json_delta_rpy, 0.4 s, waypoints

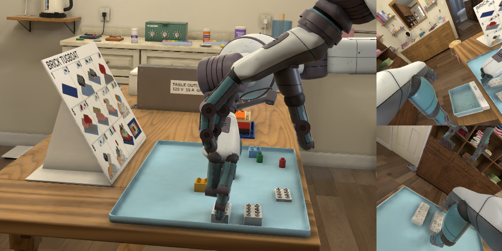R 670 341 37, 0 1 -100, -12 99 1, 46, tips 21 13 153, 22 103 155, 9 54 92. L 582 542 215, 0 0 -100, -94 -33 0, 119, tips 22 14 152, 30 -130 154, 6 -130 154. Base. Camera 458 1436 438, 24 -94 -23, -97 -26 4

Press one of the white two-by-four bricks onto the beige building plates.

{"right": {"position": {"x": 0.0, "y": 0.0, "z": -8.0}, "rotation": {"roll": 0.1, "pitch": -0.1, "yaw": 0.0}, "grip": 0.38, "thumb": {"thumb_x": -0.1, "thumb_y": 0.7, "thumb_z": 0.2}, "index": {"index_x": -0.7, "index_y": -0.6, "index_z": 0.0}, "middle": {"middle_x": 0.0, "middle_y": 0.0, "middle_z": -1.2}}, "left": {"position": {"x": -0.2, "y": -0.2, "z": -0.1}, "rotation": {"roll": 0.1, "pitch": 0.1, "yaw": -0.2}}, "base": {"forward": 0.1, "left": -0.2, "turn_left": 0.0}}
